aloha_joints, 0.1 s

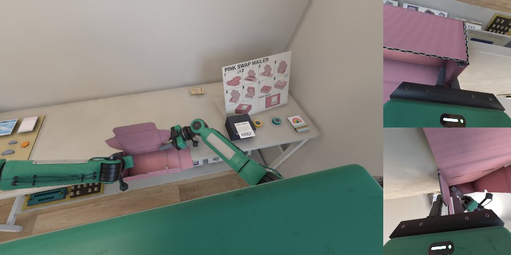R joints 18 12 -34 81 81 -63 105, 530 50 848, -1 91 -42, -100 0 3, 25. L joints 67 46 -121 113 9 -61 -73, 505 226 822, 59 0 -81, 0 100 1, 7. Torso joints 767. Base. Head -12 55. Camera 124 -14 1547, 56 -12 -82, -21 -98 0
[1.177, 0.797, -2.112, 1.976, 0.155, -1.059, -1.283, 0.07, 0.315, 0.206, -0.592, 1.408, 1.422, -1.100, 1.834, 0.23, 0.767, 0.000, 0.000, 0.000, -0.209, 0.959]

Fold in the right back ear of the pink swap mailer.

[1.160, 0.791, -2.110, 1.964, 0.119, -1.065, -1.262, 0.00, 0.308, 0.232, -0.577, 1.424, 1.440, -1.116, 1.827, 0.23, 0.767, 0.000, 0.000, 0.000, -0.208, 0.958]
